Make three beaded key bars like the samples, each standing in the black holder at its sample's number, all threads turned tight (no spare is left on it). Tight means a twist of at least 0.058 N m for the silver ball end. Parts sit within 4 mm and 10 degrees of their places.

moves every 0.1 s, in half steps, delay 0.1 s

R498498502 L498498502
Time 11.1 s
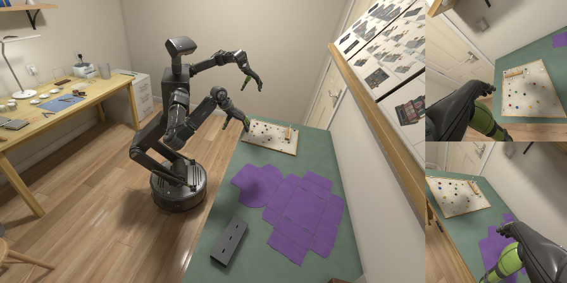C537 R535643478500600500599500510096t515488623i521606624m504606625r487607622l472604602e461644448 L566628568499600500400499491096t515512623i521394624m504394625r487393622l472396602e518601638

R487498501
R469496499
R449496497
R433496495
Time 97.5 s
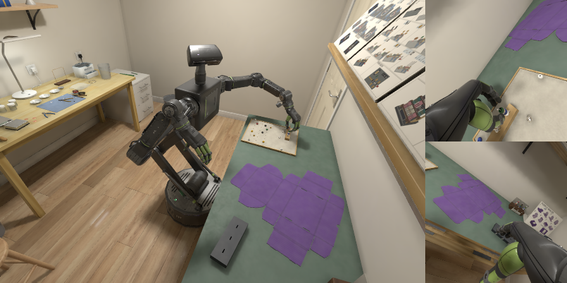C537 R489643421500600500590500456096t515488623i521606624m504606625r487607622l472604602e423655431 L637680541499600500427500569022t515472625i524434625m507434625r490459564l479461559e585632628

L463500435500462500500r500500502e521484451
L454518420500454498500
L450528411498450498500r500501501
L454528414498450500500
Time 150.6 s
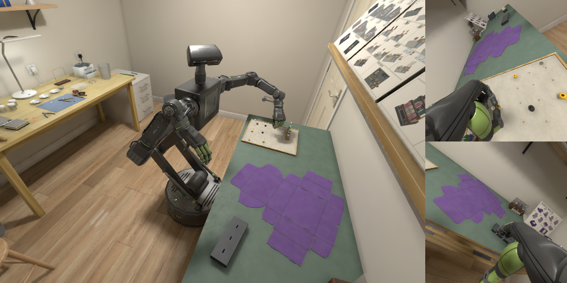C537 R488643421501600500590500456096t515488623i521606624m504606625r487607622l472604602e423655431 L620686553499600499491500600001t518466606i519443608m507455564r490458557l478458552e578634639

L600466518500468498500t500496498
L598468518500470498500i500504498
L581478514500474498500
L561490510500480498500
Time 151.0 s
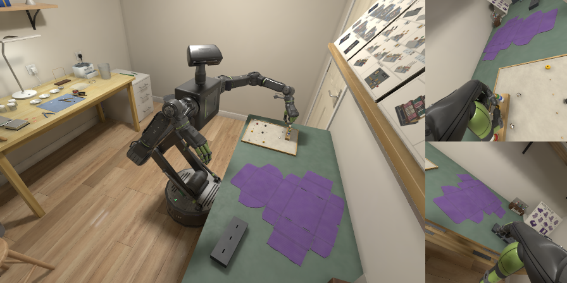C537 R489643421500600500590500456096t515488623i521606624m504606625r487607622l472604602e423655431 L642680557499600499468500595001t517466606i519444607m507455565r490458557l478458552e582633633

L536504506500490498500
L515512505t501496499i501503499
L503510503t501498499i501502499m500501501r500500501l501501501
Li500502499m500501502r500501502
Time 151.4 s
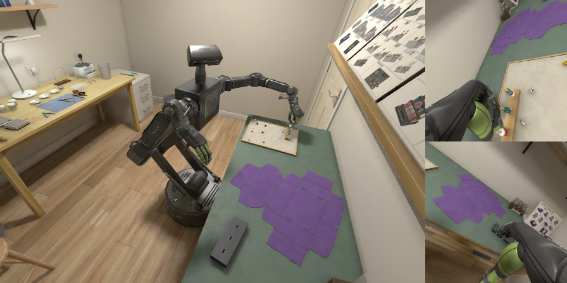C537 R489643421500600500590500456096t515488623i521606624m504606625r487607622l472604602e423655431 L645682557500600500465500594001t518465606i519443608m507456565r490458558l478459553e583633631

Lt500498499r500501502l501501502
Lm500500502
hold
hold
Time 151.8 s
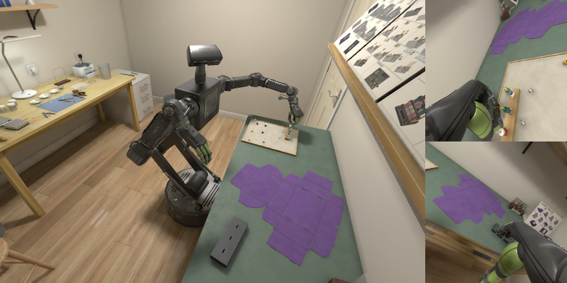C537 R489643420500600500590500456096t515488623i521606624m504606625r487607622l472604602e423655431 L645682557500600500465500594000t518465606i519444608m507456568r490459559l479460554e583634631

L502508498
L505516495
L503520495
L502514498
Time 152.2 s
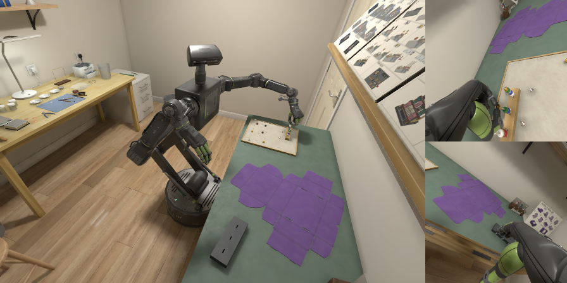C537 R489643420500600500590500456096t515488623i521606624m504606625r487607622l472604602e423655431 L646685556500600500465500594000t518465606i519444608m507456568r490459559l479460554e583635630

L500508500
hold
hold
hold
L500510502
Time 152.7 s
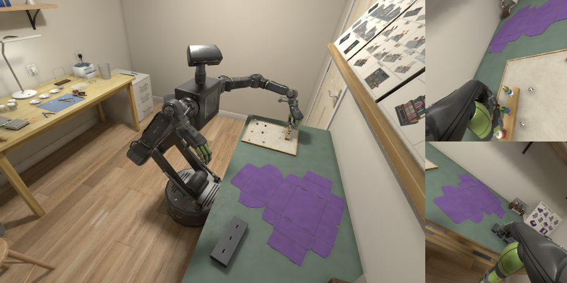C537 R489643420500600500590500456096t515488623i521606624m504606625r487607622l472604602e423655431 L646686556500600500465500594000t518465606i519444608m507456568r490459559l479460554e584635630

L500522502e500500500
L500524502
L500514500
L498508502
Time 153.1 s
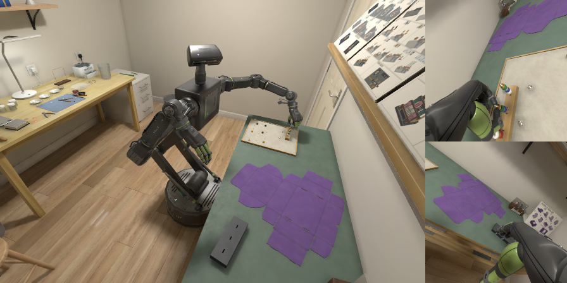C537 R489643420500600500590500456096t515488623i521606624m504606625r487607622l472604602e423655431 L646691556500600500465500594000t518465606i519444608m507456568r490459559l479460554e584636629

hold
hold
hold
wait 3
Lt500499500r500500501
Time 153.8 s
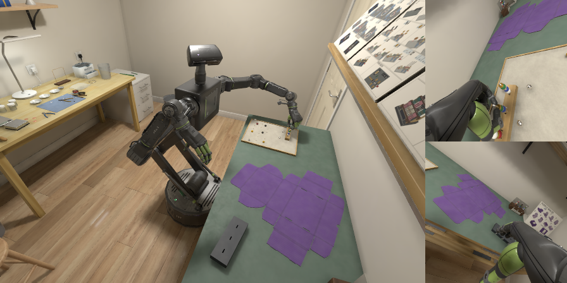C537 R489643420500600500590500456096t515488623i521606624m504606625r487607622l472604602e423655431 L646691556500600500465500594000t518465606i519444608m507456568r490459559l479460554e584636630

L500500500t500499500i500501500r500500501
Lt500502500i500498500r500500499
Lt500504500i499496500r500500499
Lt500508500i499491500m500500501r500500501l500500501
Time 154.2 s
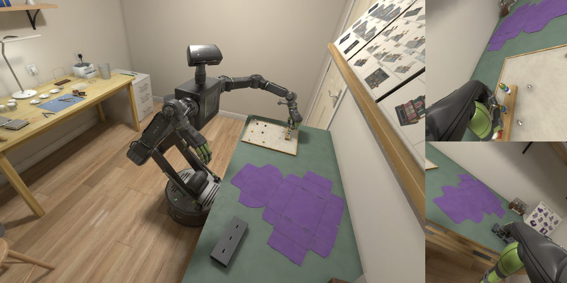C537 R489643420500600500590500456096t515488623i521606624m504606625r487607622l472604602e423655431 L646691556500600500465500594003t518467606i518442608m507456568r490459559l479460554e584636629

Lt500505501m500501503l500500502
Lt500502500m500500505r500500502
Lr500500502l500500502
L500488502m500500503r500500502
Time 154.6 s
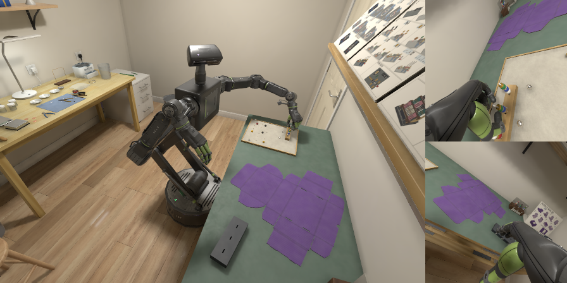C537 R489643420500600500590500456096t515488623i521606624m504606625r487607622l472604602e423655431 L646691556500600500465500594011t518472606i518434608m507456573r490459562l478460557e584636629

L498468502r500500502l500500502
L490454498500506500500r500500502
L473458492500520500500r500500502
L454472486500536500500
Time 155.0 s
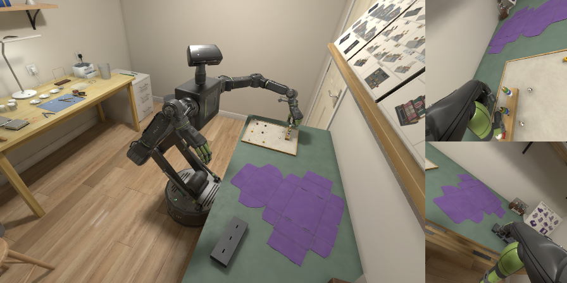C537 R489643420500600500590500456096t515488623i521606624m504606625r487607622l472604602e423655431 L643684555500600500472500596011t518472606i518434608m507457574r490459564l478460558e583634630

L435492479500552500500r500501501l501501501
L423508477500562502500r500501501
L420514474502564502500
L420512474502564500500e507502485
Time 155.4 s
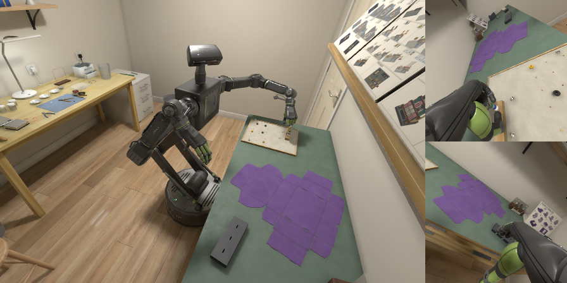C537 R489643421500600500590500456096t515488623i521606624m504606625r487607622l472604602e423655431 L628684551500600500513500599011t518472606i518434608m507457574r490460566l479461559e584636629

L420512474500564500500
L420512474500564502500
L418514474500566502500
L420514474500564502500
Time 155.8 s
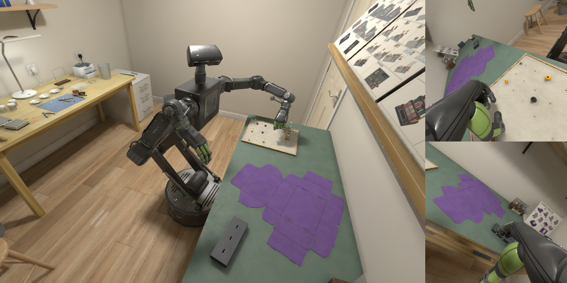C537 R488643420500600500590500456096t515488623i521606624m504606625r487607622l472604602e423655431 L611687545500600500558500582011t518472606i518434608m507457574r490460566l479461559e586637624

L422512474502562502500
L422512474502564500500e516506454
L421512476500564500500e514504456
L419512476500564500500e516502448
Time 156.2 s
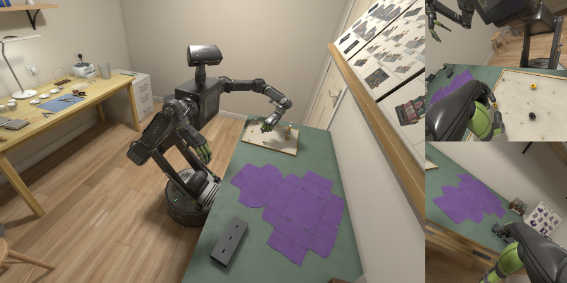C537 R489643420500600500590500456096t515488623i521606624m504606625r487607622l472604602e423655431 L594690539500600500589500546011t518472606i518434608m507457574r490460566l479461559e589639616

L420514474500564502500
L424512475502562502500
L427508478500558500500
L438510482500548500500
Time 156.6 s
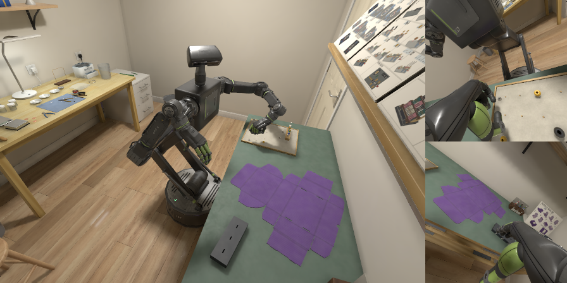C537 R488643420500600500590500456096t515488623i521606624m504606625r487607622l472604602e423655430 L577692533500600500600500502011t518472606i518434608m507457574r490460566l479461559e592641603

L456508488500534500500
L475504494500522500500
L488500497
hold
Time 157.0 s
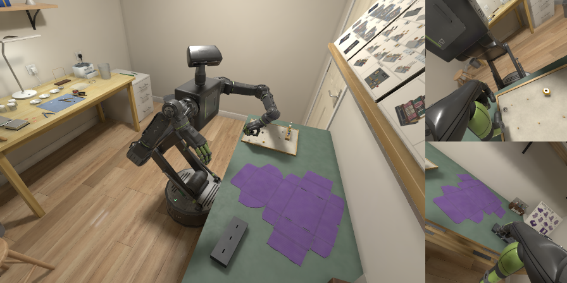C537 R489643420500600500590500456096t515488623i521606624m504606625r487607622l472604602e423655430 L571694531500600500599500483011t518472606i518434608m507457574r490460566l479461559e592642597

hold
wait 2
L501518504e500500502
L501538506
L501546506
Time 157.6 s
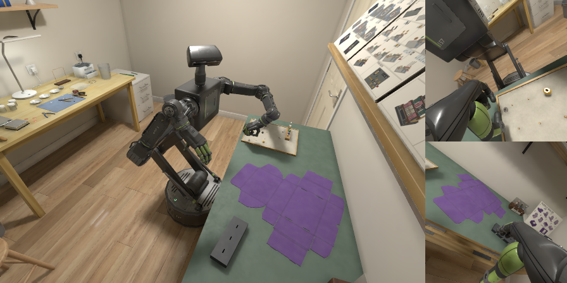C537 R488643420501600500590500456096t515488623i521606624m504606625r487607622l472604602e423655430 L571696531500600500599500484011t518472606i518434608m507457574r490460566l479461559e592643597

L501542504
L500532502
L500522502
L500510502
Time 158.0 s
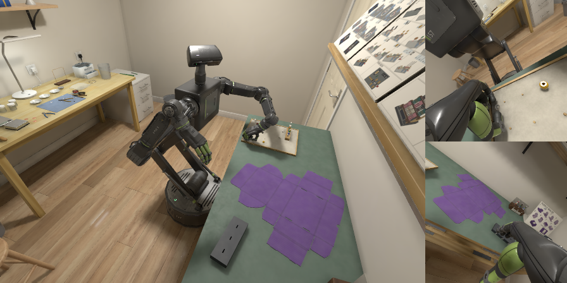C537 R488643420500600500590500456096t515488623i521606624m504606625r487607622l472604602e423655430 L571705532500600500599500484011t518472606i518435607m507457574r490460566l479461559e591647597

hold
hold
hold
Lt500495500i500504501
hold
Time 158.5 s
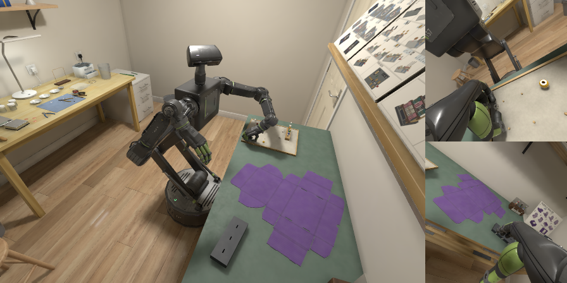C537 R488643420501600500590500456096t515488623i521606624m504606625r487607622l472604602e423655430 L570705532500600500599500484008t518469606i518436607m507457574r490460566l479461559e591647597

hold
Li501504501
Lt500499500i501504501
Lt500502500i500504501
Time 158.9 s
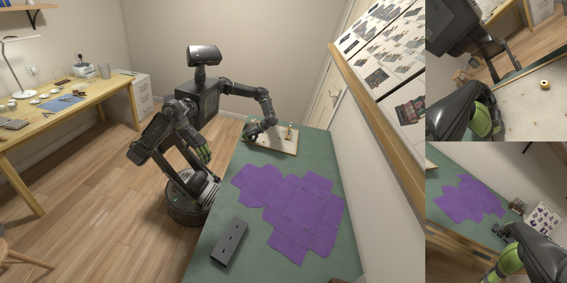C537 R488643420501600500590500456096t515488623i521606624m504606625r487607622l472604602e423655430 L570705532500600500599500484003t518466606i519440607m507457574r490460566l479461559e591647597

Lt500504500i500504501
Li500504501
L504504501500500500500i501504500
Li501504500
